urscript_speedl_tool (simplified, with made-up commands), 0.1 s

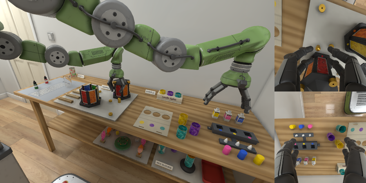R 390 268 453, 0 100 0, -93 0 37, 126, tips 18 -74 147, 18 74 147, -18 74 147, -18 -74 147. L -124 370 776, -1 100 1, -99 -1 13, 38, tips 19 27 147, 18 -27 147, -18 -27 147, -18 27 147. Base. Camera 499, 2 44 90, 100 -4 0

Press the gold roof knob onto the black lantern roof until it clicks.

right: speedl(in_tool([0.000, 0.000, 0.000, 0.00, 0.00, 0.00]), a=5)
right: rq_move(0)
right: set_thumb([0.000, 0.000, 0.000])
right: set_index([0.000, 0.000, 0.000])
right: set_middle([0.000, 0.000, 0.000])
right: set_ring([0.000, 0.000, 0.000])
left: speedl(in_tool([0.005, -0.017, 0.127, 0.00, 0.00, 0.00]), a=5)
left: rq_move(179)
left: set_thumb([0.000, 0.000, 0.000])
left: set_index([0.000, 0.000, 0.000])
left: set_middle([0.000, 0.000, 0.000])
left: set_ring([0.000, 0.000, 0.000])
set_base([0.000, 0.000, 0.00])
